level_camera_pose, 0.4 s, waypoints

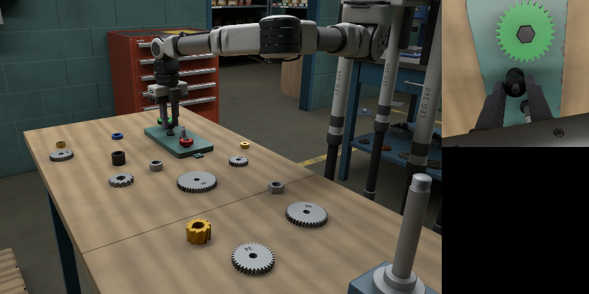R -154 360 1080, 1 100 -1, 76 0 65, 26. Base. Camera 416, 0 38 93, 100 0 0
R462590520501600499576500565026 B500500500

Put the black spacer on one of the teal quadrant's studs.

R462592520501600499576500565001
